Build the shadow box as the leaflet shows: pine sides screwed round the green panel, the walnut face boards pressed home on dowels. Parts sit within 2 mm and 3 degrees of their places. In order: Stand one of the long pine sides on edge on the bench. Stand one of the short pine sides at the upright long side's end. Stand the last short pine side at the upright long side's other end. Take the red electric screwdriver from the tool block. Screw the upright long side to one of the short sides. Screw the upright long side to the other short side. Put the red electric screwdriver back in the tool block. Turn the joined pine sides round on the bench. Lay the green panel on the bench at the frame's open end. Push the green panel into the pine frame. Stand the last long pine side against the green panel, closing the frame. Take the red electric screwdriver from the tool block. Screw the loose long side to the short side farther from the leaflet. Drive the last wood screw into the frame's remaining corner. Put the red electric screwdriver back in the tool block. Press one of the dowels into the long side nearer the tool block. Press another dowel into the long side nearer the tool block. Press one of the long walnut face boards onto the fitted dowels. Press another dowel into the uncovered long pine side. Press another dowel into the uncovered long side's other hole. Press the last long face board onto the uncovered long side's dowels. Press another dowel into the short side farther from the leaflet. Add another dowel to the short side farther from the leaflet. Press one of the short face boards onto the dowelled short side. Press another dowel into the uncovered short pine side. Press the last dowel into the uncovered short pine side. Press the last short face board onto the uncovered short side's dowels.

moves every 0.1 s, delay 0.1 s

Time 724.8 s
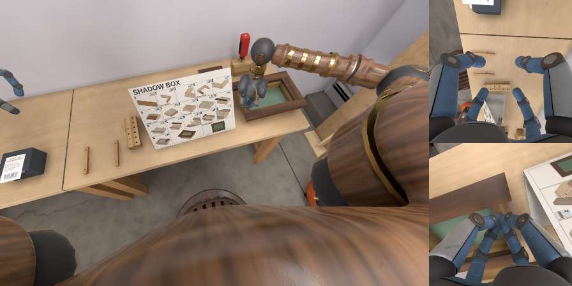C565 R542663381501600501432500574000t500490679i508500678m501508678r493500676e636587336 L328605336500600500411500545087t500553679i553500678m500447679r447500679e327548233

R500518499i495500497
R500518499
R500518498
R500518498
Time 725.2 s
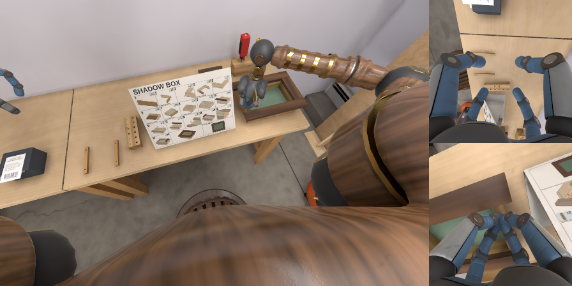C565 R542665382501600501432500574000t500490679i509500678m501508678r493499675e636588336 L328605336500600500411500545087t500553679i553500678m500447679r447500679e327548233

hold
hold
R500512498t500503499i496500498m499496498r502500500e499503500
R500507498t500499500i499500500m500499500r500499500
R500504498i501500500m500501500r499500500
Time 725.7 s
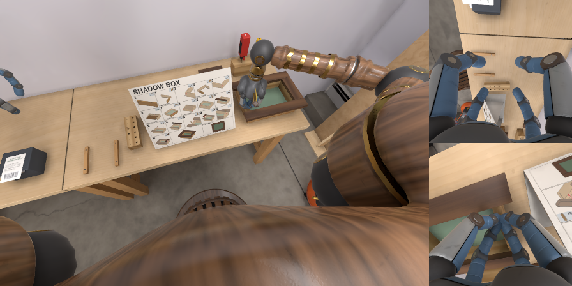C565 R542665381501600501432500574000t500489679i510500678m502509679r493500675e636587336 L328605336500600500411500545087t500553679i553500678m500447679r447500679e327548233

R500500498t500499500i502500500m500502500r498500500
R500495498t500498499i502500499m500502499r497501500
R500489498t500497500i503500500m500503500r497501501
R500482499t500494500i505500500m500507500r492500502
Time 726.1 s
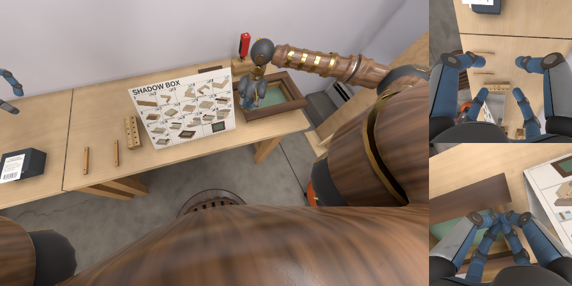C565 R542663380500600500432500574005t500487679i512500678m501511679r491500675e636586335 L328604335500600500411500545087t500553679i553500678m500447679r447500679e327547231

R501479499i505500500m499506500r493500503
R501481499
R501485499r497500502
R501492500i501500501e499493503
